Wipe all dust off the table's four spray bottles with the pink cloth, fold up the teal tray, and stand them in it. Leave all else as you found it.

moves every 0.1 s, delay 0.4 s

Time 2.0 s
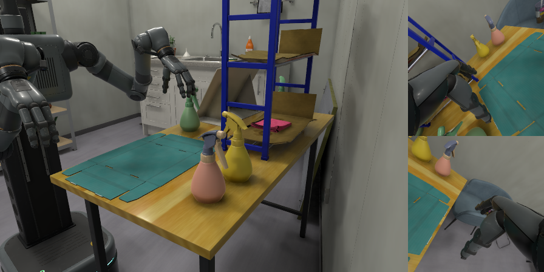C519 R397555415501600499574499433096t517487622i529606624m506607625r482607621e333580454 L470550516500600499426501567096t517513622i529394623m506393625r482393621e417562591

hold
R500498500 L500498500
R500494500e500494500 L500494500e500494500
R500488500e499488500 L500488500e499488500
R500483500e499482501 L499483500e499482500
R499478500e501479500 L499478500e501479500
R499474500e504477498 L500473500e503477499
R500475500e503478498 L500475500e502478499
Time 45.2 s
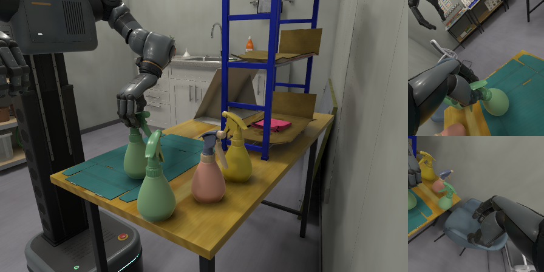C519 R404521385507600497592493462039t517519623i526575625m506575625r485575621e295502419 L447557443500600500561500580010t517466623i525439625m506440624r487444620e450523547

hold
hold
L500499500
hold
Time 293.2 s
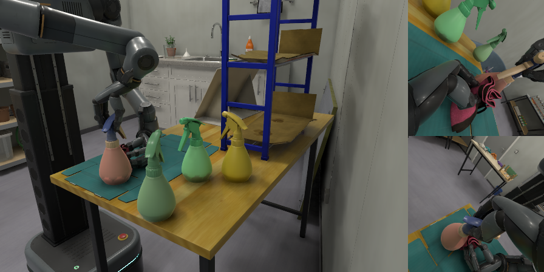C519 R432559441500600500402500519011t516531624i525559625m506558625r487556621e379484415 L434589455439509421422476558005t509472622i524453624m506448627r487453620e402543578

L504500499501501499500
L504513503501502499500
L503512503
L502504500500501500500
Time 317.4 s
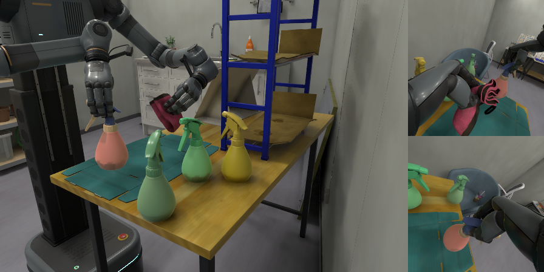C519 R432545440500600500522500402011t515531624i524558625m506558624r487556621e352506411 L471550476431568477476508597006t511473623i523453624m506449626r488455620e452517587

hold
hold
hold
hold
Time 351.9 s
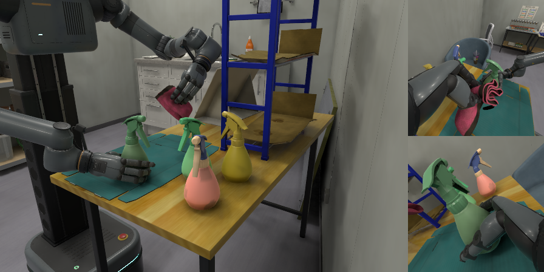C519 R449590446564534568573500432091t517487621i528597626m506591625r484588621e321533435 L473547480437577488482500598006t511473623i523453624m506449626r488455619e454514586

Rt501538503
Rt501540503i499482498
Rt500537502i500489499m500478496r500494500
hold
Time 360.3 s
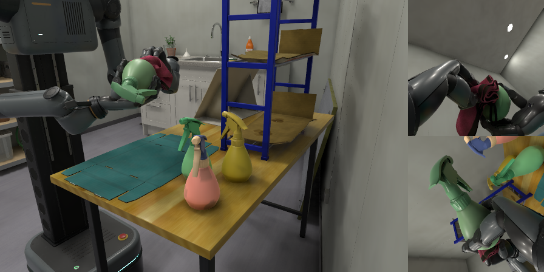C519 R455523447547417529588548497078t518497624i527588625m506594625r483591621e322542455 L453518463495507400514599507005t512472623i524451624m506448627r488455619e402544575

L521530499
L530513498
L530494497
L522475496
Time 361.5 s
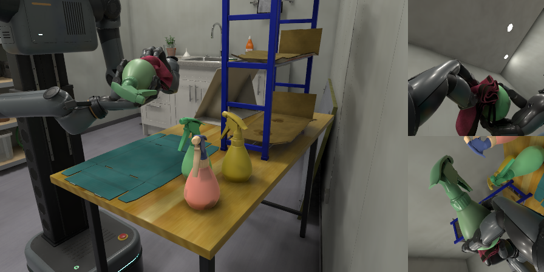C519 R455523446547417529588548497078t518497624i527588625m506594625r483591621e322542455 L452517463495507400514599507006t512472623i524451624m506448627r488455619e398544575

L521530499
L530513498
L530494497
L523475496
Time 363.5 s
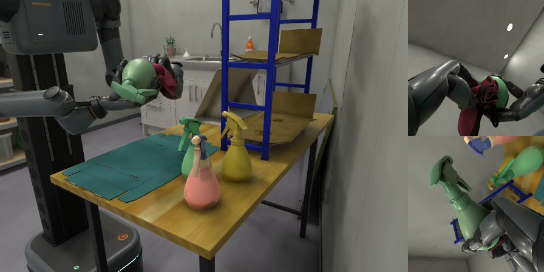C519 R455523446547417529588548497078t518497624i527588625m506594625r483591621e322542455 L458524463495507400514599507006t512472623i524451624m506448627r488455619e402544570

hold
R500509498497499502500 L501499503e503499506
R499520495493499503500 L501499508e505499511
R499531491488499505500 L502500510e504498513
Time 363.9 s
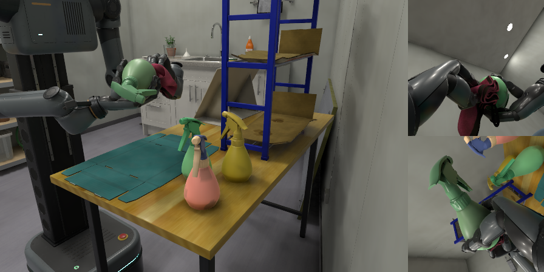C519 R455523446547417529588548497078t518497624i527588625m506594625r483591621e322542455 L458524463495507400514599507006t512472623i524451624m506448627r488455619e402544570

R499538487484499506500 L502500511e503498512
R498542486483499507500 L502502510500502499500e506498508
R497544485483499507500 L503506509500505498500
R498542486484499507500 L505509507500507497500
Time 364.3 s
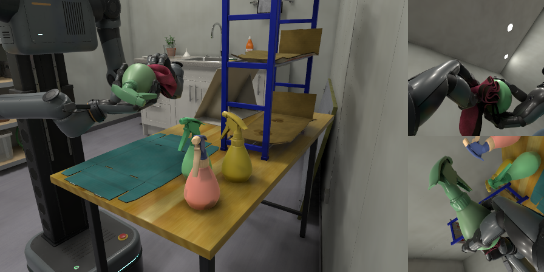C519 R455529445549420535586551494078t518497624i527588625m506594625r483591621e323541452 L458524465495507400514599506006t512472623i524451624m506448627r488455619e403544574

R499543487484499507500 L507512506500508497500
R499541488484499507500 L507513505501509497500e516499493
R499538489484499506500 L507513504502509497500e517499492
R498532492482500505500 L507515499504509499500
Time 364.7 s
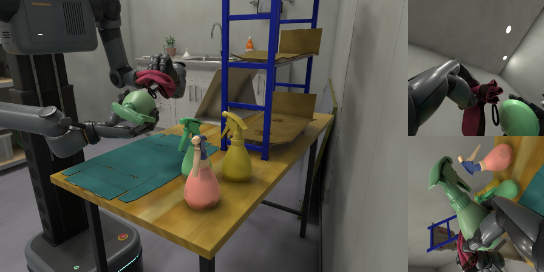C519 R454545441555434552582555483078t518497624i527588625m506594625r483591621e324540448 L459525469492507401515599506006t512472623i524451624m506448627r488455619e406543577

R497525496480501505500 L507516495506509501500
R496518501476502504500 L508517493507510501500
R495512506472503503500 L507517493508509501500
R494507511467504502500e476493493 L505516491510508503500
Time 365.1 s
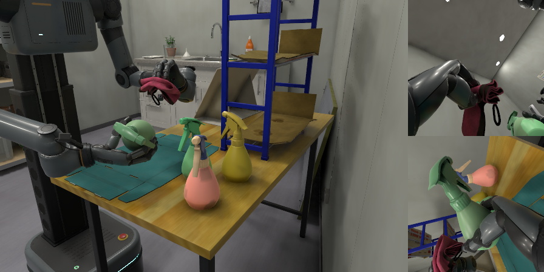C519 R454566435560457568576557469078t518497624i527588625m506594625r483591621e330539444 L462532471478510403521598506006t513472623i524451624m506448627r488455619e415543573

R493502514464505501500e474489487 L503514490511506504500
R494500513471504500500e480487484 L501510492510504504500
R496499511479503499500e488487483 L500507494508503503500
R498499511484501499500e491504510 L500506495506503502500
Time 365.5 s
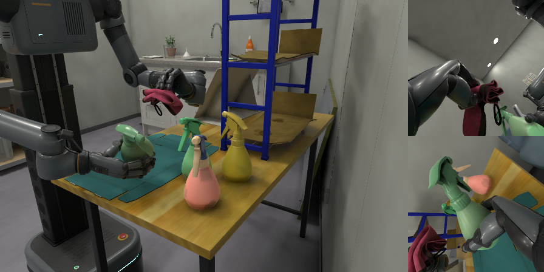C519 R453574436563483576573547450078t518497624i527588625m506594625r483591621e326538443 L465538469466519408520597512006t513472623i524451624m506449627r488455619e423541570

R498499510485501499500e491520542 L501506495506502503500
R496503509484503500500e493522551 L500507494508502503500
R495508508482504500500 L499508493509503504500
R496514507485503500500 L499509492509504504500
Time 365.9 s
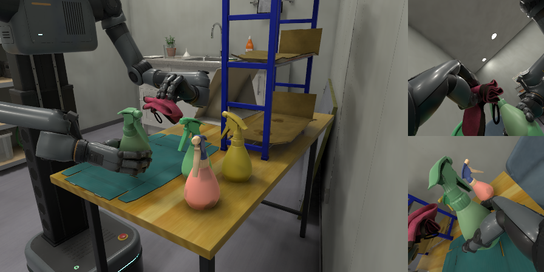C519 R450576441568516572569521430078t518497624i527588625m506594625r483591621e318533436 L465543465458529414516596524006t513472623i524451624m506449627r488455619e428539569

R498520504491501500500 L499509492509504504500
R500521502496500500500 L499507492508503503500
R500520500 L498507493507503502500
R499515500 L496507492505502502500
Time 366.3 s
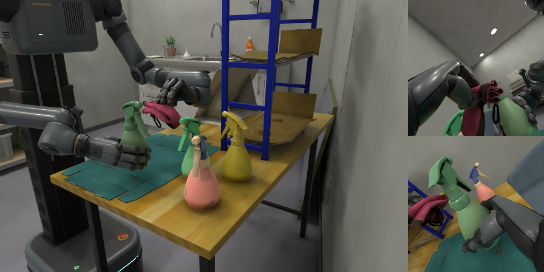C519 R449579445571534562566500425078t518497624i527588625m506594625r483591621e314541457 L465548462452537420512593536006t512472623i524451624m506449627r488455619e432537567

R499511500 L491508488503501501500
R499508500 L486510483
R500505500 L484512479
R500504499 L483513479
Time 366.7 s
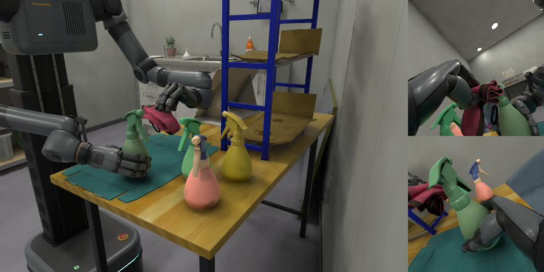C519 R449587445571537560566496425078t518497624i527588625m506594625r483591621e316540453 L464551459447542427510589544006t512472623i524451624m506449627r488455619e435536565

R499505500 L484512480e498500487
L487510484e499500490
L492508488
L495505492
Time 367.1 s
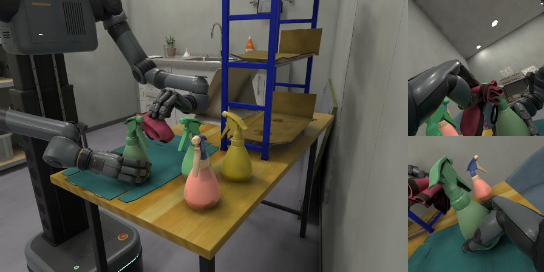C519 R449590445571537560566496425078t519497624i527588625m506594625r483591621e317539449 L458556451446543428510588546006t512472623i524451624m506449627r488455619e433537559

Rt497537501i499482500
R500505502500500501500
hold
Rt496538500
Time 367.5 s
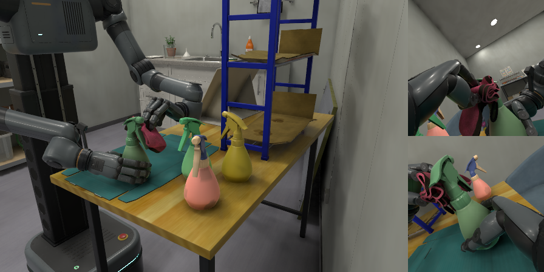C519 R449590445571537559565496424078t520497624i527589625m506594625r483591621e317539449 L453560445446543428509588546006t512472623i524451624m506449627r488455619e433537555

hold
hold
Rt495536500m500477497
L500502498
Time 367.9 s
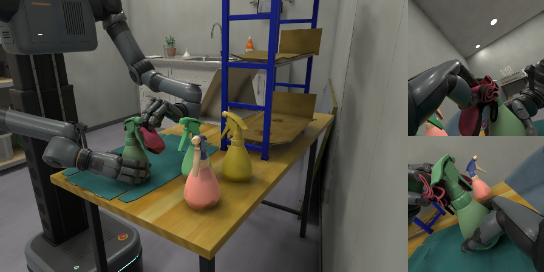C519 R448590445572537559565496424079t520497624i527589625m506595625r483591621e317539450 L453560445446543428509588546006t512472623i524451624m506449627r488455619e433537555

L507502492
L515501486
L520500482
Rt494536500 L518500484
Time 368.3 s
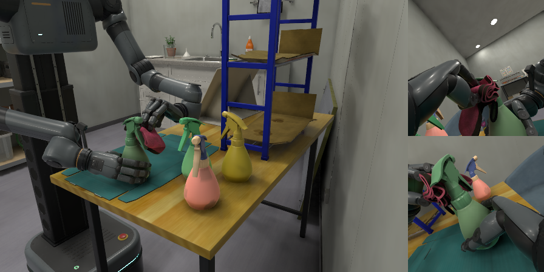C519 R448590445572537559565496424078t520498624i527589625m506595625r483591621e317539450 L453560445446544428509588546006t512472623i524451624m506449627r488455619e433537555

L504499496
L488500508
L480501515
L481500512
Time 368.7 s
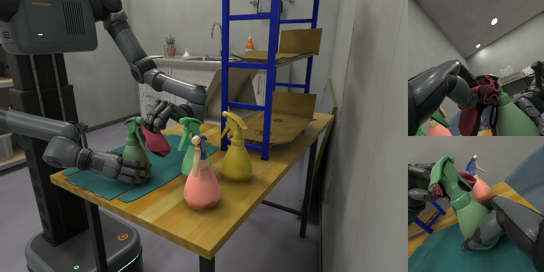C519 R449590445571538559565496424078t520498624i527589625m506595625r483591621e317540451 L459560440446543428509588546006t512472623i524452624m506449627r488455619e438532546

L495501501
R501506501 L511501489
L520500482
L518500483
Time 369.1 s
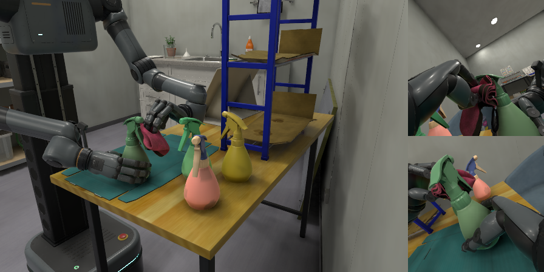C519 R448590445572538559565496424078t518498624i527589625m506595625r483591621e317540451 L456560443446544428510588546006t512472623i524452624m506449627r488455619e434535551

L504500495
L489500508
L480500514
L481500512
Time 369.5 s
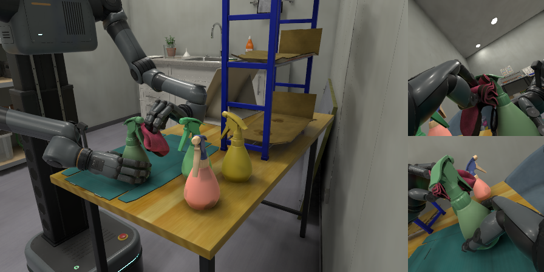C519 R449590445571538559565497424078t519498624i527589625m506595625r483591621e317540451 L459560440446544428510588546006t512472623i524452624m506449627r488455619e438532545

L495501500
L511501488
L519501482
L518501484
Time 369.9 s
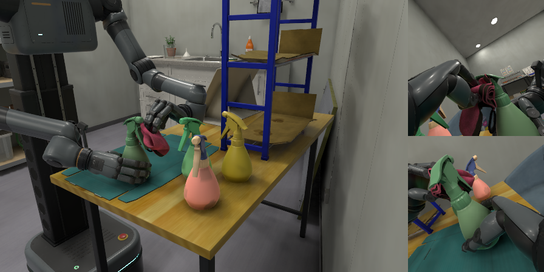C519 R449590445572538559565496424078t518498624i527589625m506595625r483591621e317540451 L456560442446544428510588546006t512472623i524452624m506449627r488455619e434536551

L504500495
L488500507
Rt494536500r501494500 L480500513
L481500512
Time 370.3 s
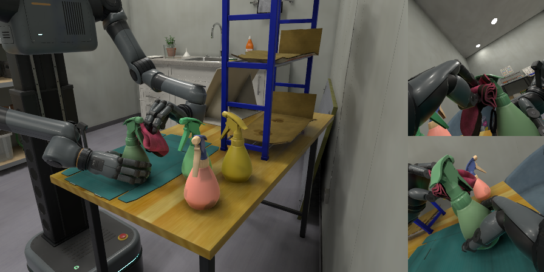C519 R449590445571538559565497424078t519498624i527589625m506595625r483591621e317540451 L459560439446544428509588546006t512472623i524452624m506449627r488455619e437533545

L496501501
L511502489
L519501482
L518500483
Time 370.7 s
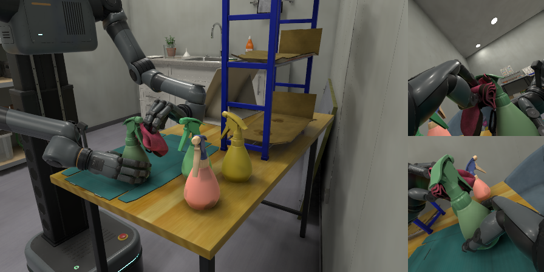C519 R448590445572538559565496424078t518498624i527589625m506595625r483591621e317540451 L455560442446544428510588546006t512472623i524452624m506449627r488455619e433536551

L503500495
L488500507
L481500514
L480502513
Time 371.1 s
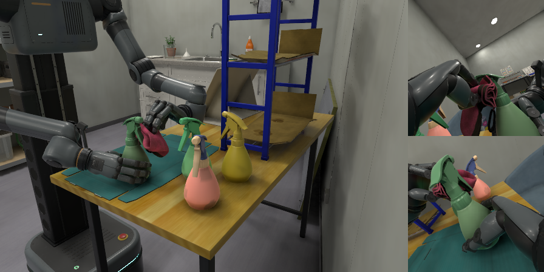C519 R449590445571537559565497424078t518498624i527589625m506595625r483592621e317540451 L459560439446544428509588546006t512472623i524452624m506449627r488455619e437533545

L489509504
L500515497
L504518494
L503517494
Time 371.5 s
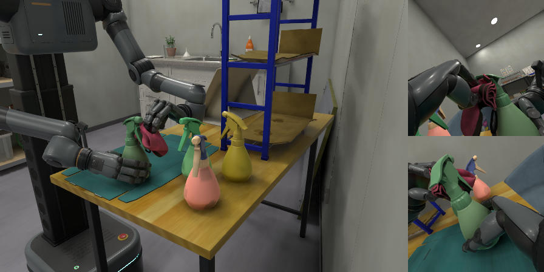C519 R448590445572537559565496424078t517498624i527589625m506595625r483592621e317540451 L454560443446544428510588546006t512472623i524452624m506449627r488455619e431537552

L508512491
L514506486
L518502482
L517500484
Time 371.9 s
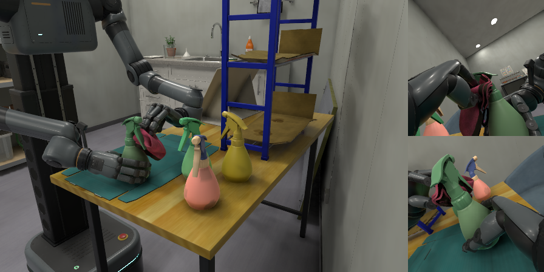C519 R449590445572537559565496424078t518498624i527589625m506595625r483592621e317540451 L454565443446543428509588546006t512472623i524451624m506449627r488455619e432536548

L504500495
L489501506
L481501513
L481500512
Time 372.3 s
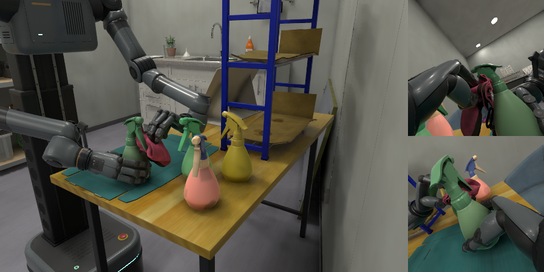C519 R449590445572538559564497424078t518498624i527589625m506595625r483592621e317540452 L459567439446543428509588546006t512472623i524452624m506449627r488455619e437531541

L488500506
Rt500536501
L498501499
hold
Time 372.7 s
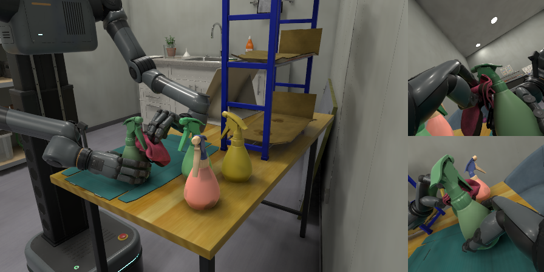C519 R449590445572538559564496424078t518498624i527589625m506595625r483592621e317540451 L456567441446544428510588546006t512472623i524451624m506449627r488455619e433535547

hold
L502501497
L509502493501502501500
L515502488
